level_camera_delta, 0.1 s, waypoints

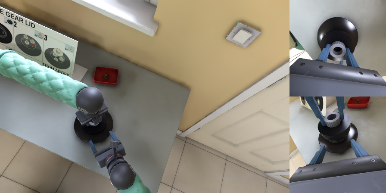R -28 854 182, -42 54 73, 87 0 50, 80. L -68 813 254, 0 100 0, 81 0 58, 47. Camera 905, 17 89 42, 98 -18 0

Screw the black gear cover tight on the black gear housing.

R500500500500500499500 L499501500500501500490
